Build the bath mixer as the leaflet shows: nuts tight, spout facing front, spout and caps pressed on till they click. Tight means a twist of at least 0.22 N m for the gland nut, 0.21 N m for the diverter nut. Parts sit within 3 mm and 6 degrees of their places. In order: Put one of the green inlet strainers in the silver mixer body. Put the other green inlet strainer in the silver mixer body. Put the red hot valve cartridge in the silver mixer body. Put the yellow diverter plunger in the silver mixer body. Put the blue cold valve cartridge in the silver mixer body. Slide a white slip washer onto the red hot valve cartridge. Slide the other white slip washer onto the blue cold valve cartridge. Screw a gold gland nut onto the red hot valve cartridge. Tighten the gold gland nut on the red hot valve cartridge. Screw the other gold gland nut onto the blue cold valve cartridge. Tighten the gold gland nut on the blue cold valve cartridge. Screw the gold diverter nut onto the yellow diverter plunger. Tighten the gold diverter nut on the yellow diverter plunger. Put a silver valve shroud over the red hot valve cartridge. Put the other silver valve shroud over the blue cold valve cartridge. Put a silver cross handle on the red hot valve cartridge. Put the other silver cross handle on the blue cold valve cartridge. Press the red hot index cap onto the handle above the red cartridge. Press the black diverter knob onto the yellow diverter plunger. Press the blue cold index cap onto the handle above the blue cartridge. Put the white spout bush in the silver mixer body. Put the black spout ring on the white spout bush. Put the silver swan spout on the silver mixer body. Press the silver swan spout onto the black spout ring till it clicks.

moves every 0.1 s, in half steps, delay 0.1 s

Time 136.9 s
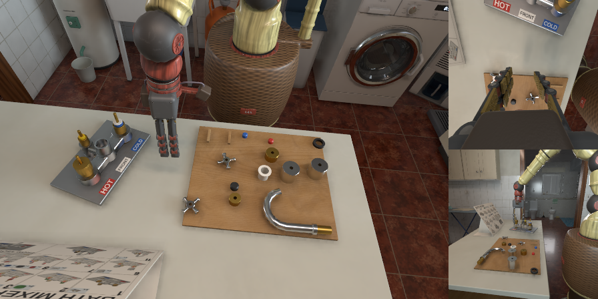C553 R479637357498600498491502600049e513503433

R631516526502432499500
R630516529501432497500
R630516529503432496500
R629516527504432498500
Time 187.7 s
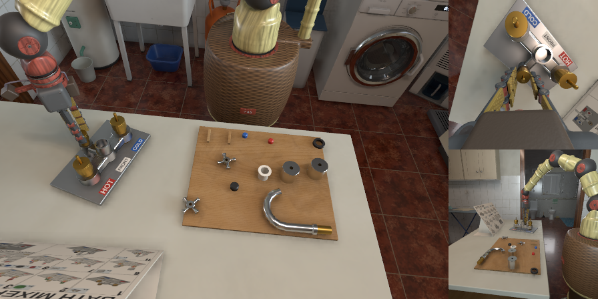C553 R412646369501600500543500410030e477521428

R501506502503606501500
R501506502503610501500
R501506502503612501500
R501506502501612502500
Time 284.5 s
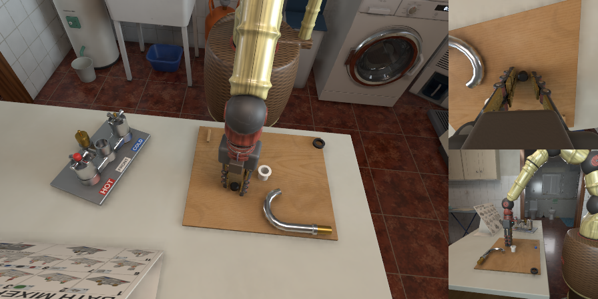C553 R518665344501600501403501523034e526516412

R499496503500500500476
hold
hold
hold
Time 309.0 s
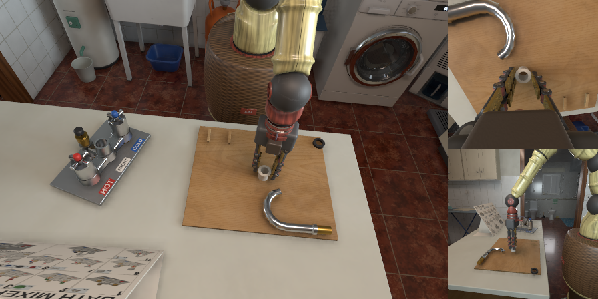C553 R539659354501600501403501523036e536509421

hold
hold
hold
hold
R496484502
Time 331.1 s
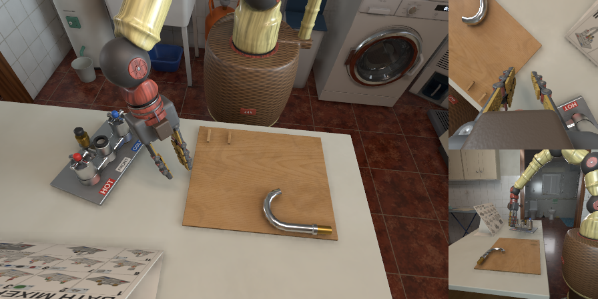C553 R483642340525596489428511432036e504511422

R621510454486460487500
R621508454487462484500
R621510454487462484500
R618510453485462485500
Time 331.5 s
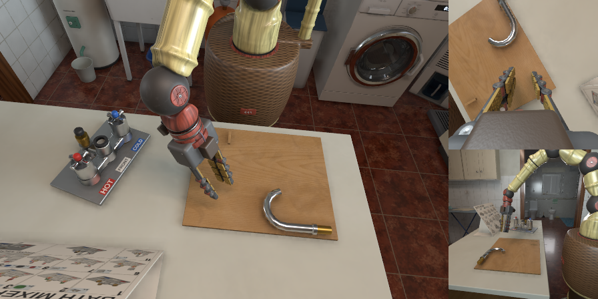C553 R509644330537592490452510413036e511515415

R616510454486464487500
R608510459488466486500
R596508463489468488500
R577506469490476490500
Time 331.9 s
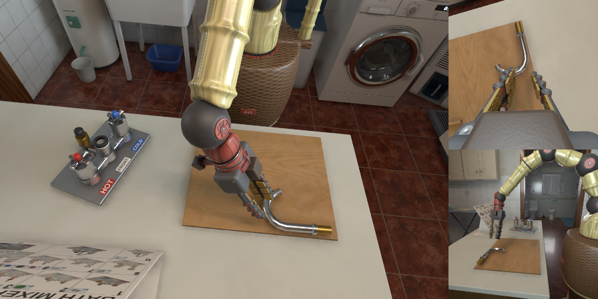C553 R534647321548588494478505403036e518522406

R559506479492482490500
R537508489494490494500
R519510497
R505506502
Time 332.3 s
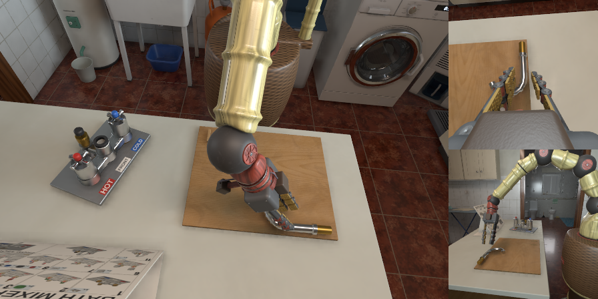C553 R547650315553585497492501400036e523527400

hold
R498496501500500500500
hold
R501498502
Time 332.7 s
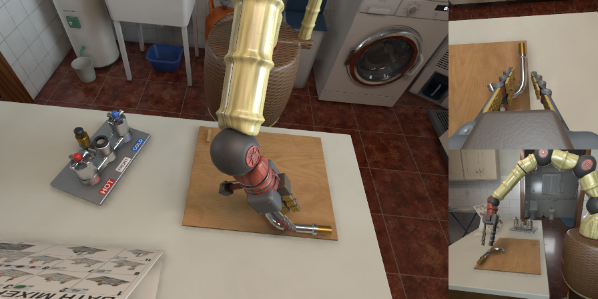C553 R548651315553584496492501400036e523527400

R506508503
R515518503
R523530504
R527536503500502500500
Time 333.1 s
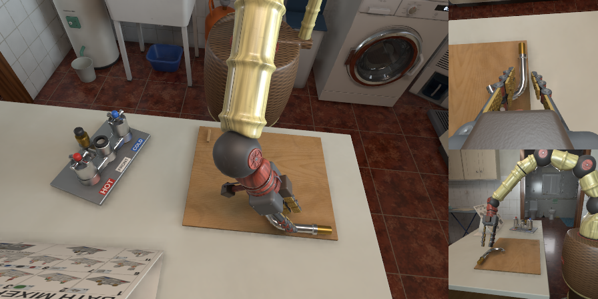C553 R550653315553585496492501400036e524528399

R526536502
R521528500
R514520501
R510512501
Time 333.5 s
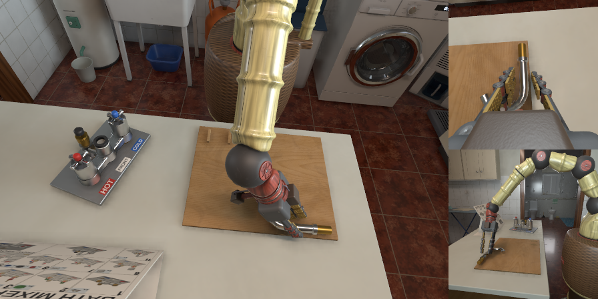C553 R555661315553585496491501400036e526533396

R505504502
R501500502
hold
R499500503500500500473
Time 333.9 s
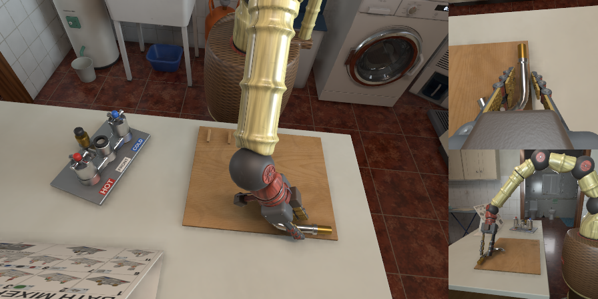C553 R557663315553585496491501400036e527534395

hold
hold
hold
hold
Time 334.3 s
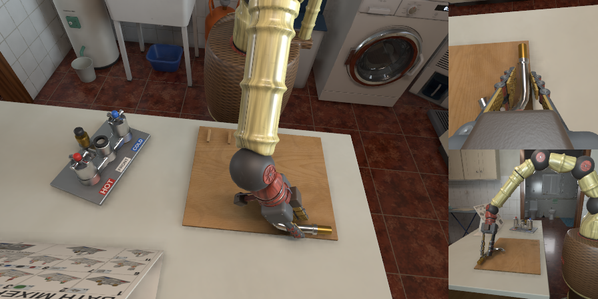C553 R557663315553585497491501400029e527534395

hold
hold
hold
hold
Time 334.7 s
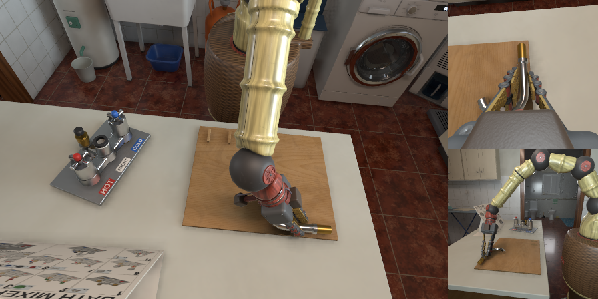C553 R557663315553585497492501400021e527534395

hold
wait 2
R500484500
R498466501
R493436504
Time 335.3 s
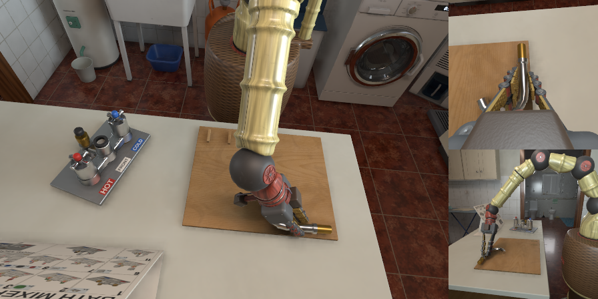C553 R557663315553585496491501400021e527534396

R484412509499500503500
R465412515501504511500
R443426520505508518500
R418448529507514530500
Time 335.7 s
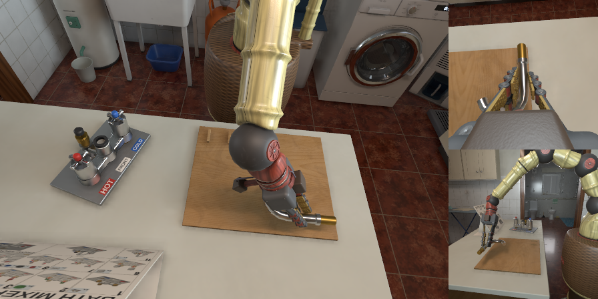C553 R553647316550586495490500401021e527523403

R398462535511520540500
R385466540511522544500
R379466541511520544500
R377466542512520543500
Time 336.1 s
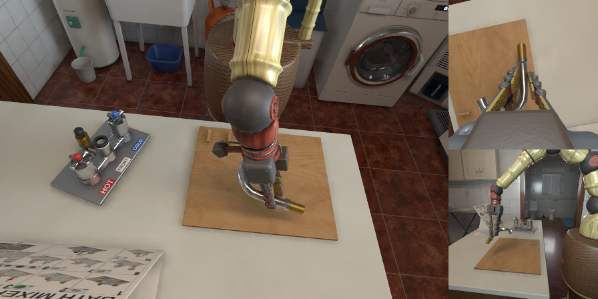C553 R533639323526596495477501403021e526513413

R378466544517522543500
R378466544520522544500
R378466544520522544500
R378466544521522543500
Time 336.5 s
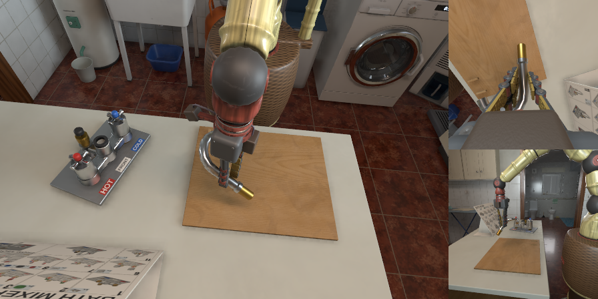C553 R507632332495600504461502408021e525508418

R379466546522520540500
R378464544524520539500
R378464544525522541500
R379464546527522540500
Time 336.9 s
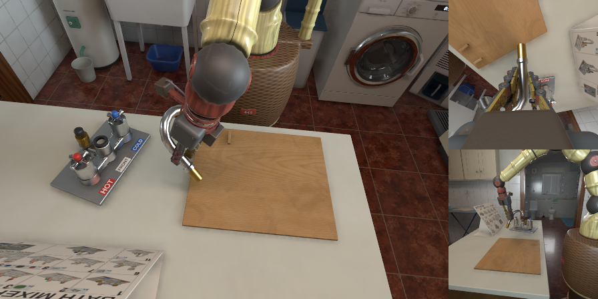C553 R481625341469593521447502415021e521509416

R380466548527520537500
R382464547529520536500
R387466544530520534500
R399470540528518530500
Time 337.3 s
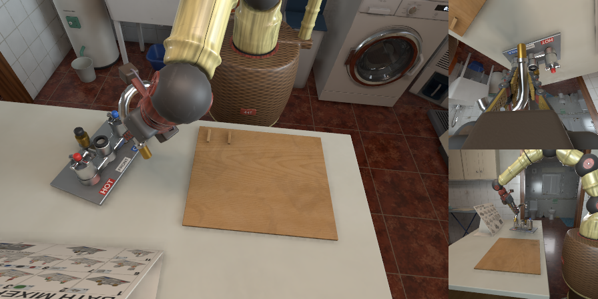C553 R455618350452576544434502425021e514516409

R414474534525516525500
R431482529522514524500
R445496525521512521500
R464520518512506514500
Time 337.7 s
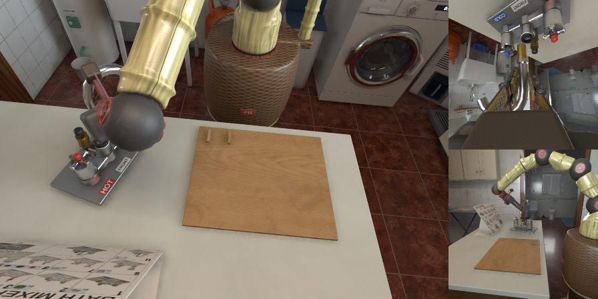C553 R436613357446557563425501434021e506525401

R479536512
R492532507
R500520504
hold
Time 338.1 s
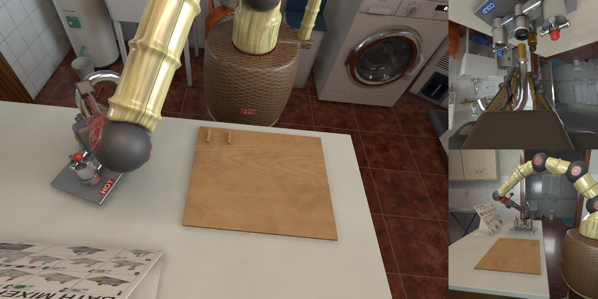C553 R430620360445550567423500437021e502532398

R503500501
R503496501
hold
R502496504
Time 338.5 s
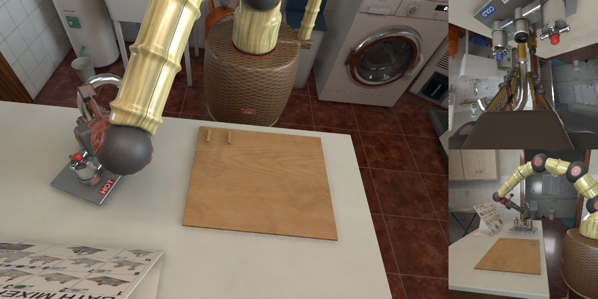C553 R430621359445550567423500436021e502533397

R500500504
R500504504499502498500
R497506504497504499500
R497506504
